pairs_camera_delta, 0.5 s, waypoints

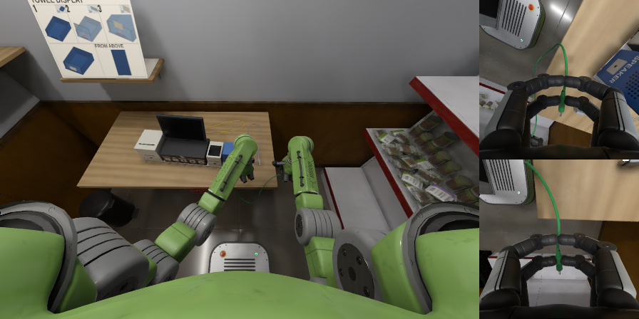R 239 83 841, 0 54 84, -5 -84 53, 0, tips 19 -7 131, 18 5 130, -18 9 129, -18 -11 129. L 21 83 806, 1 53 85, -46 -76 47, 0, tips 18 11 129, 18 1 129, -18 -4 131, -18 16 131. Base. Camera 813, 0 -53 -84

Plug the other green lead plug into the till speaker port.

R: position x=-61 y=+1 z=-7 rotation rx=+7.1 ry=-9.7 rz=-12.7 thumb thumb_x=+0 thumb_y=+17 thumb_z=-14 index index_x=+0 index_y=-25 index_z=-21 middle middle_x=+0 middle_y=-24 middle_z=-18 ring ring_x=+0 ring_y=+24 ring_z=-18 | L: position x=-137 y=+7 z=-10 rotation rx=-0.8 ry=-17.0 rz=-25.7 thumb thumb_x=+1 thumb_y=-13 thumb_z=-8 index index_x=+0 index_y=+20 index_z=-17 middle middle_x=+0 middle_y=+25 middle_z=-20 ring ring_x=+0 ring_y=-27 ring_z=-17 | base forward=+0 left=+0 turn_left=+0.0
